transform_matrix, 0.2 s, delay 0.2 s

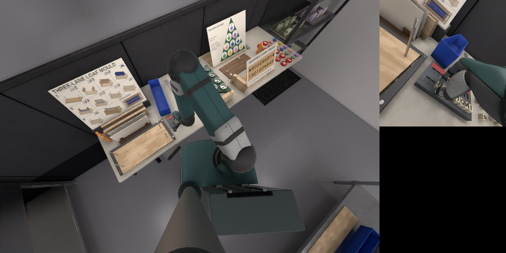R 388 250 38, -2 8 -100, 88 48 2, 6, tips 15 32 124, 16 61 125, 6 45 63. Base. Head -3 68. Camera -3 171 893, 37 -2 -93, -5 -100 0
matrix: -0.477 0.879 -0.021 0.388 0.875 0.477 0.082 0.250 0.082 0.021 -0.996 0.038; gripper: 0.006; thumb: 0.015 0.032 0.124; index: 0.016 0.061 0.125; middle: 0.006 0.045 0.063
base: 0.000 0.000 0.000
head: -0.046 1.187

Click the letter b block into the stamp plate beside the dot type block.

matrix: -0.480 0.877 -0.023 0.388 0.874 0.480 0.081 0.250 0.082 0.019 -0.996 0.038; gripper: 0.016; thumb: 0.015 0.025 0.124; index: 0.015 0.068 0.125; middle: 0.006 0.042 0.069
